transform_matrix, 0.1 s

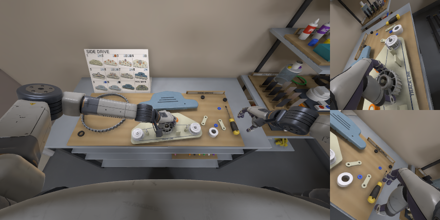R 422 -400 149, 0 0 -100, 100 10 0, 64, tips 15 7 124, 24 86 125, 6 86 125, -10 40 66, -22 39 59. L 443 -10 61, 0 0 -100, -49 87 0, 69, tips 15 -5 125, 24 -88 125, 7 -89 125, -10 -42 56, -22 -42 51. Base. Head 0 54. Camera 123 0 677, 58 0 -81, 0 -100 0
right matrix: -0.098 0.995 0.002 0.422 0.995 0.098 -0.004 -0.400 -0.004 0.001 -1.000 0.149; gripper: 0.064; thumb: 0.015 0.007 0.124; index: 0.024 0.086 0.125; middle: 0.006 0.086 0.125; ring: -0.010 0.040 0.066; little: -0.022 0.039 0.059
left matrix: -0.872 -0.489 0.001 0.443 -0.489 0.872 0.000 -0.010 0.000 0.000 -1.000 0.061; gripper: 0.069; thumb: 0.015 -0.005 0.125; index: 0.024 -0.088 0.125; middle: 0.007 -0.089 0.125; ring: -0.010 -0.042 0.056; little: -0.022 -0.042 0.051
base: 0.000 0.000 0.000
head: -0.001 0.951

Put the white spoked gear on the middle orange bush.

right matrix: -0.098 0.995 0.002 0.422 0.995 0.098 -0.004 -0.400 -0.005 0.002 -1.000 0.149; thumb: 0.015 0.008 0.124; index: 0.024 0.087 0.125; middle: 0.006 0.087 0.125; ring: -0.010 0.041 0.065; little: -0.021 0.039 0.059
left matrix: -0.872 -0.490 0.001 0.443 -0.490 0.872 0.000 -0.010 -0.001 0.000 -1.000 0.062; gripper: 0.054; thumb: 0.015 -0.010 0.125; index: 0.023 -0.086 0.126; middle: 0.007 -0.085 0.125; ring: -0.010 -0.042 0.057; little: -0.021 -0.041 0.051
head: -0.003 0.950
